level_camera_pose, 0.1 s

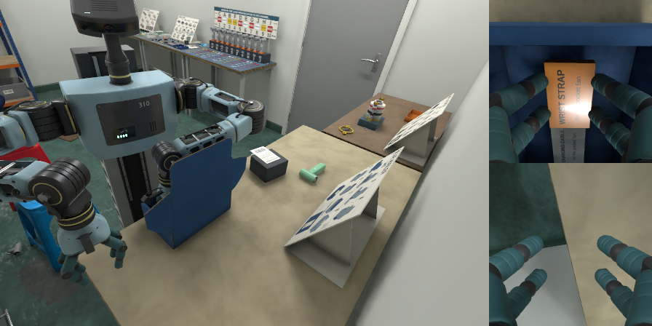R -277 514 311, 7 99 -8, 79 0 62, 49, tips 19 -33 131, 19 32 131, -19 33 131, -19 -32 131. L -181 611 559, 0 100 1, -74 0 67, 38, tips 19 26 130, 19 -28 131, -19 -28 131, -19 26 131. Base. Camera 1460, 4 58 81, 100 -7 0
R431629328507599492579500562049t500500500i500500500m500500500r500500500 L455653390500600501426500567038t500500500i500500500m500500500r500500500 B500500500

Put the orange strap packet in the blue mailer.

L455660390500600500426500567023t500481494i500533487m500533487r500469487
